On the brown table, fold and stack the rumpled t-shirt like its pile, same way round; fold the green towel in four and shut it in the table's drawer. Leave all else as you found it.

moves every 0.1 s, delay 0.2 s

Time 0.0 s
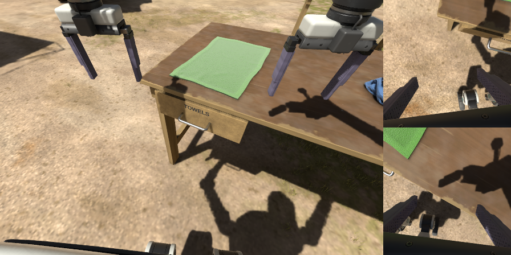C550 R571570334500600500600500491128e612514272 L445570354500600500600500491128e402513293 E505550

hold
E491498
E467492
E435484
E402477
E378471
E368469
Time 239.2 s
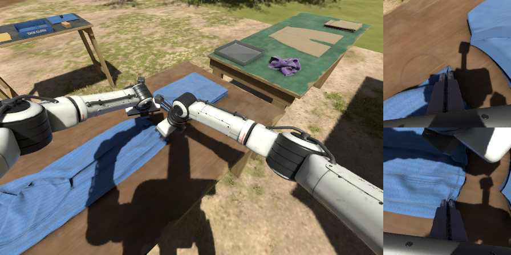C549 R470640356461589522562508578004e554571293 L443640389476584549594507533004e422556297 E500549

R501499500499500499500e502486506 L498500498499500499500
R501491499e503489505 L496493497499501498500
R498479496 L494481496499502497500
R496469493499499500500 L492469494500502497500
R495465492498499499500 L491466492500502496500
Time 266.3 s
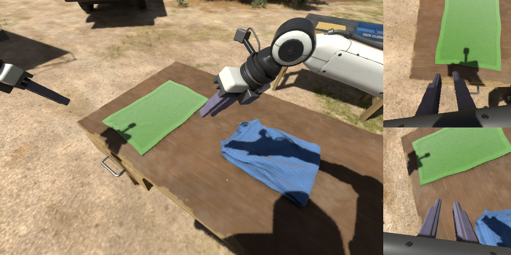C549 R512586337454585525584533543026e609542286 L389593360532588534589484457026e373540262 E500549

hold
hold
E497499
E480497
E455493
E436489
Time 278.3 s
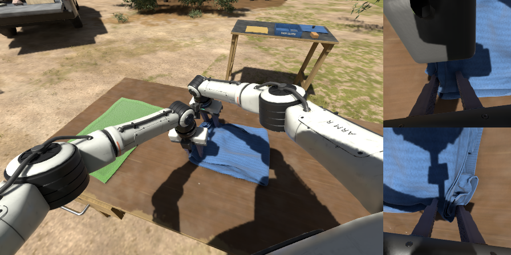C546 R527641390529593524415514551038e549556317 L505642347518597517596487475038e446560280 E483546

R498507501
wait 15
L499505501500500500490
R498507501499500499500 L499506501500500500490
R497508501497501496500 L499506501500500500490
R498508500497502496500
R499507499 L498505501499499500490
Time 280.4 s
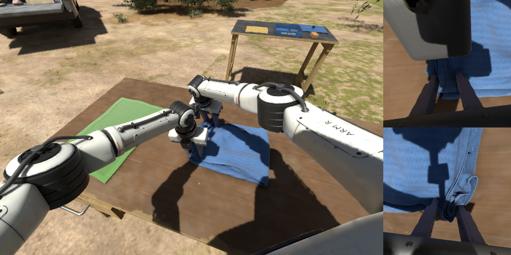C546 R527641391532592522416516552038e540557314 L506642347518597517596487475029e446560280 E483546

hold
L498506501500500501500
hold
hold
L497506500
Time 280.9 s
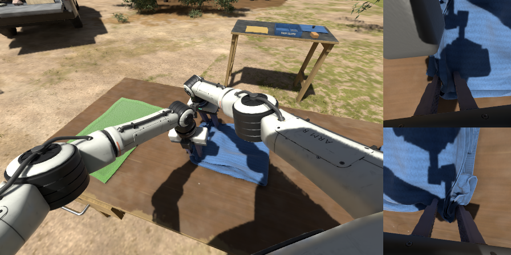C546 R527641390535591520417520553038e534558312 L506642347519597517596485475020e446560280 E483546

hold
hold
hold
R499506500499500501490 L497506501499500501490
R499507500499500501490 L497506501499500501490
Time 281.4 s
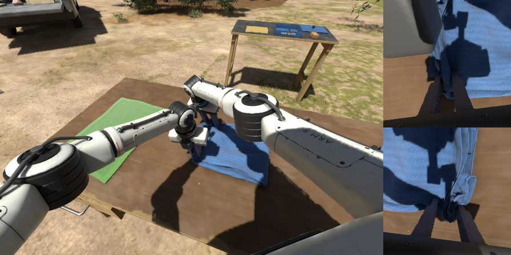C546 R527641390535591520417520553038e534558312 L506642347519597517596486475020e445560280 E483546

R499507500500500501490 L497506500500499502490
R498507500500500501490 L497506500500499502493
R498507500500500501490 L497506500499500501494
L497507500499500501494
R498508500500500501497
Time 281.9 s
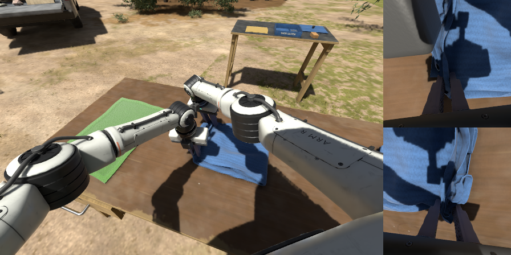C546 R527641390535591520417521553021e533558312 L506642347519597517596486475012e446560280 E483546

R498507500
hold
hold
R498507500 L496506500
hold
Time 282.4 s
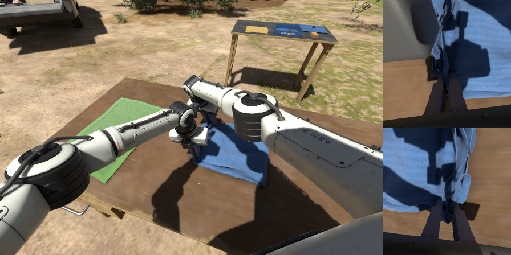C546 R527641390536591520418521553020e534558312 L506642347519597517596486475008e446560280 E483546

L497507500
R498506500
hold
hold
hold
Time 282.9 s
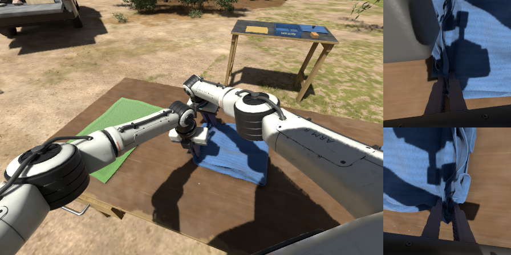C546 R527640390535591520417520553019e535558313 L506642347519597517596486475008e446560280 E483546

R498506500499500501490
R498506500499500501490 L497506500
R498506500500500501490
hold
R499506500500500501494
R499506500500500501494
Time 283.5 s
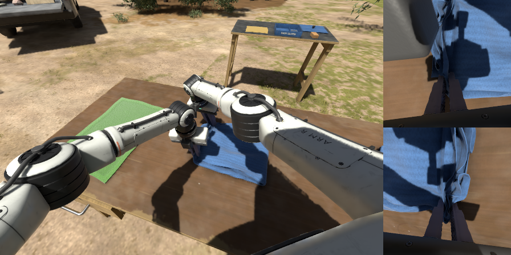C546 R526640390535591520418520553011e534558312 L506642347519597517596486475008e446560280 E483546

R500505500
hold
hold
hold
hold
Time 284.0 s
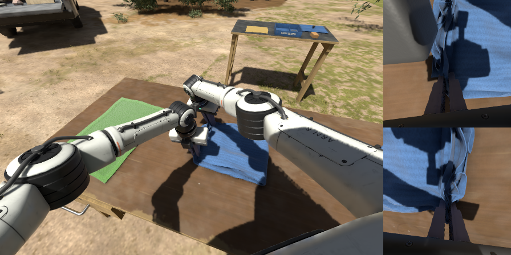C546 R526640390535592520417520553008e536558313 L506642347519597517596486475008e446560280 E483546

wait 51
R500501500 L497502500
R501496500499499501500 L497496500
R502489500500499502500 L499489499500500502500
R503482499 L501483499
R504480499 L502480500500500502500
R503480500500500501500 L501480499500499502500
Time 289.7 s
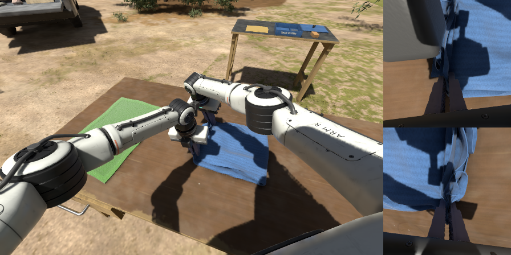C546 R527637389533592520417519552007e546553316 L506638346517597517596487475008e445558280 E483546

R503480500500499502500 L502479499
R503480499 L501480499500500502500
R502484499500500501500 L501484499
R501489500 L502489499
R501495500 L500494500
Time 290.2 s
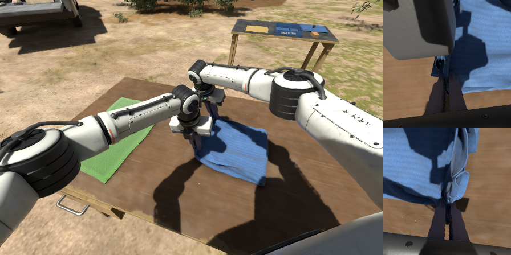C546 R528625389531593521416516551007e555547318 L507627346514597517596490475008e444552282 E483546

hold
hold
hold
hold
R502494499 L502494499
R503487499501499500500 L504486499
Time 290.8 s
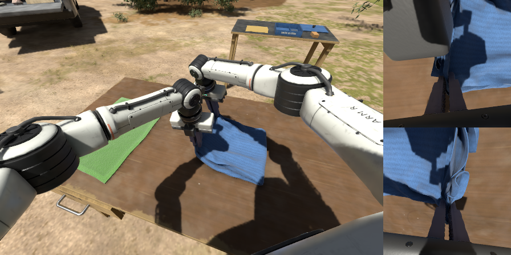C546 R529624389531593521416516551007e555547318 L507625346514598517596490475008e444551282 E483546

R505478499501499501500 L507476498501499499500e496486501
R506473498501499501500 L508471497501499498500e495482502
R506471498501499501500 L507469497
R505471497501499501500e515482500 L507468497499500498500e501492501
R504470498501499501500 L506467497500500498500e498485501
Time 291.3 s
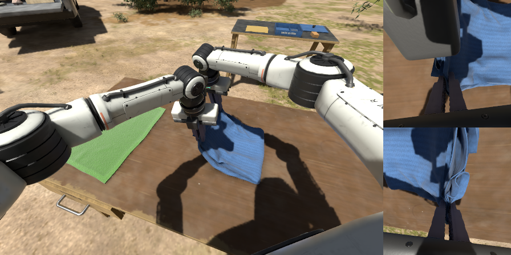C546 R531612388529593523415514550007e564540319 L510612345516597518596489476008e443544283 E483546

R504469498501499501500 L505468497
R503469498 L504467498501500499500
R503469498500499501500 L503468498
R502469499 L501467498501501498500
R502468499501500501500 L502467498
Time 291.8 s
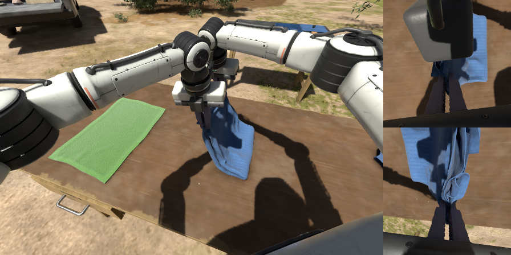C546 R533593387526593525413511548007e570531318 L513592343519596519596486476008e443536283 E483546

R501469498501500501500 L501467498501501499500
R501469498501500501500 L501468498501501499500e499480498
R501469498501500501500 L500468498502502499500e498481498
R500468498501500502500 L499467498502502499500
R498469498501502502500e499483496 L496467498503503500500
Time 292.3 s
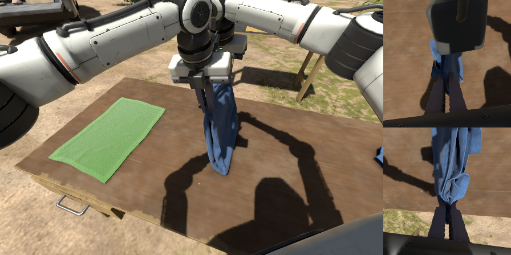C546 R534575386524593527413508548007e572524317 L514574342522595522595485472008e442526282 E483546

R496469498501503502500 L493468500503504500500
R493470498501503503500 L490469500503505500500
R492472498502502503500 L488471501503504500500
R494478498501502502500 L489477501503503501500
R496484499501502501500 L492484500502503501500
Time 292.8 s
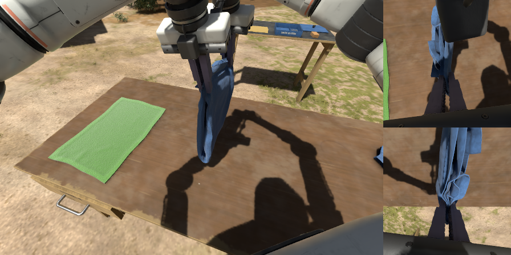C546 R531560385520594528415503552007e570516315 L509558342523594525593487465008e438518280 E483546

R497492500 L496491500
hold
hold
hold
hold
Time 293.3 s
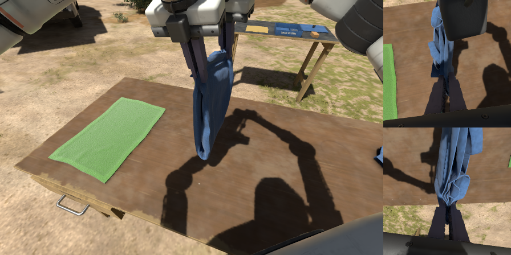C546 R530556384520594528415502553007e568514315 L507553342523594526592488462008e437516280 E483546

hold
hold
hold
hold
hold
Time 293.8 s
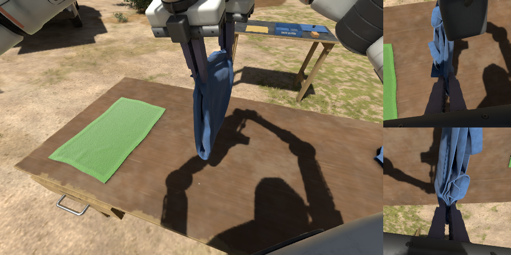C546 R530556384520594528415502553007e568514315 L507554342523594526592488463008e437516280 E483546

hold
hold
hold
hold
hold
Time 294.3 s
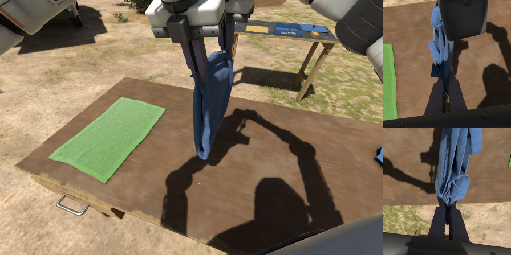C546 R530556384520594528415502553007e568514315 L507554342523594526592488463008e437516280 E483546

hold
hold
hold
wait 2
R499500500501502502500 L494500502501503500500
R498500499501505503500 L488499505503506501500
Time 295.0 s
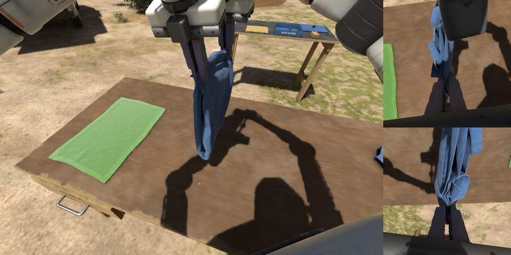C546 R530556384520594528415502553007e568514315 L507554342523594526592488463008e437516280 E483546

R496499499501509504500 L482499508504509503500
R494499498502511505500 L478499509504511504500
R493499498502511505500 L476499510504512504500
R493499498502511505500 L476498510505512504500
R493499497502512505500 L477499510505513504500e486499497
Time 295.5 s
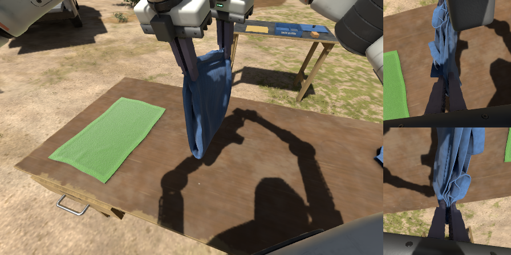C546 R528556384517594528424495565007e568514315 L499553346523593528586494448008e431518279 E483546

R493500496502512505500 L478499511505513504500
R492500496502512506500 L478498511505512504500
R492499496502512506500 L478499511505512505500
R492499495501511505500 L478499512505512505500
R492499493501511505500 L480499512505512505500
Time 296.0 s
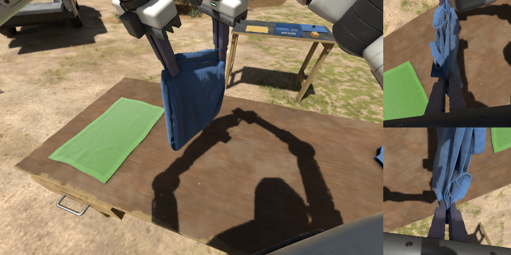C546 R524556382514595528441485580007e568515315 L486553352523592531571506430008e424518278 E483546

R491499493501512505500e501497498 L480499512505512505500
R491499493501512505500 L480499512505512505500
R490499493501512505500 L481499512505513505500
R489499492501511505500 L482499512505513505500
R489499491501511505500 L482499511505512505500
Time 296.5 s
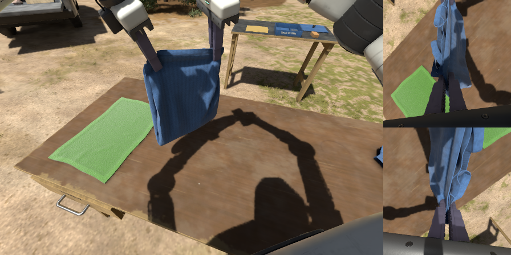C546 R518555378510596527464478591007e567514315 L474552359522591534549520415007e422519277 E483546

R489499491501512505500 L482498511505512505500
R488499491501512505500 L483498511505512505500
R488500490501512506500 L484499511505512505500
R488500490500512506500 L485499511505512505500
R488499490500511505500 L485499511505512506500
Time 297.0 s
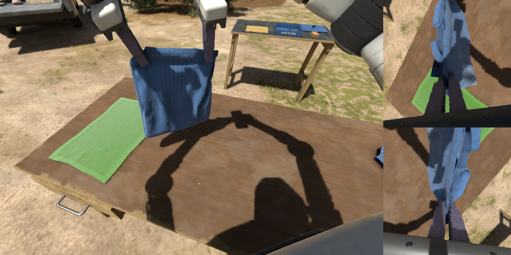C546 R512555373507596528488473596007e567515315 L464552366522590537525532409007e420519277 E483546

R487498489501511505500 L486499511505512506500
R487499488500512505500 L486499510505511506500
R487499488500512505500 L487498509505511506500
R485499488500512505500 L488498509505512506500
R485499488500512505500e495497499 L488499509505512506500
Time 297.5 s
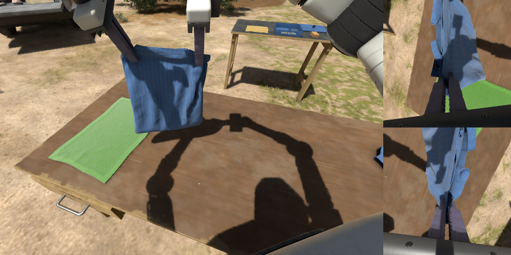C546 R505554367504596527512473595007e565515316 L456552371521589540501541409007e421519277 E483546

R485499488500512505500 L489499509505512506500
R485498488500512505500 L490499509505512506500
R484499487500511506500 L491499508505511506500
R483500487500511506500 L490499507505511506500
R483499487499512505500 L491499507505512507500
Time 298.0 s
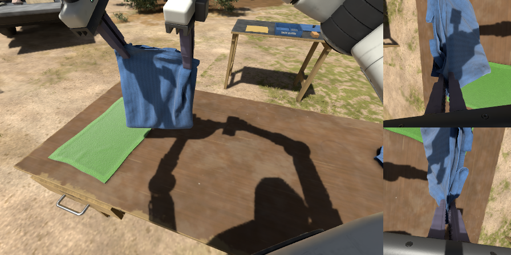C546 R497554361501596527533474591007e562514315 L451551376521588543478547415007e423519278 E483546

R483498487499512505500 L491499507505512507500
R482499487500512505500 L492499506505511506500
R482499487500512505500 L493499505505511507500
R482499487499512505500 L493499505505511507500
R481499488499512505500e489497498 L494499505505511507500
